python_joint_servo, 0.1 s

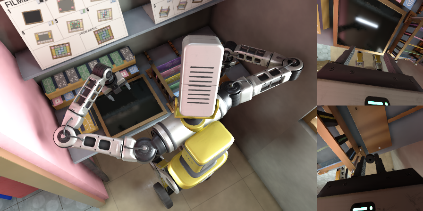R joints 73 107 -81 133 -89 81 -139, 243 -397 915, -3 4 -100, -27 -96 -3, 26. L joints 99 50 -80 112 108 -93 65, 388 149 1048, -2 -21 -98, 0 -98 21, 85. Torso joints 394. Base. Camera -210 321 2049, 38 -25 -89, -57 -82 -1
right.servo_j([1.270, 1.869, -1.421, 2.314, -1.552, 1.419, -2.426])
right.gripper.move(0.026)
left.servo_j([1.720, 0.868, -1.391, 1.961, 1.887, -1.621, 1.135])
left.gripper.move(0.085)
torso.move(0.394)
base.move(0.000, 0.000, 0.000)

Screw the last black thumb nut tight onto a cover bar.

right.servo_j([1.296, 1.788, -1.306, 2.430, -1.487, 1.556, -2.656])
right.gripper.move(0.000)
left.servo_j([1.721, 0.868, -1.390, 1.960, 1.889, -1.623, 1.135])
torso.move(0.393)
